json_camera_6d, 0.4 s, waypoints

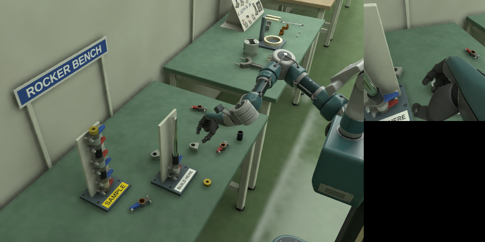R 78 58 1360, -50 78 38, -38 -59 72, 24, tips 15 20 124, 15 74 125, 7 44 74, -10 40 66, -22 39 60. Base. Camera 1825, 0 -78 -63
{"arm": {"position": [0.078, 0.058, 1.360], "rotation": [-0.782, -0.216, -0.585, -0.376, -0.586, 0.718], "gripper": 0.024, "thumb": [0.015, 0.020, 0.124], "index": [0.015, 0.074, 0.125], "middle": [0.007, 0.044, 0.074], "ring": [-0.010, 0.040, 0.066], "little": [-0.022, 0.039, 0.060]}, "base": [0.000, 0.000, 0.000]}

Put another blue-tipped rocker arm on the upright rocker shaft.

{"arm": {"position": [0.109, 0.008, 1.409], "rotation": [-0.572, 0.046, -0.819, -0.751, -0.432, 0.500], "gripper": 0.024, "thumb": [0.015, 0.020, 0.124], "index": [0.015, 0.074, 0.125], "middle": [0.007, 0.043, 0.073], "ring": [-0.010, 0.040, 0.065], "little": [-0.021, 0.039, 0.060]}, "base": [0.001, 0.000, 0.001]}
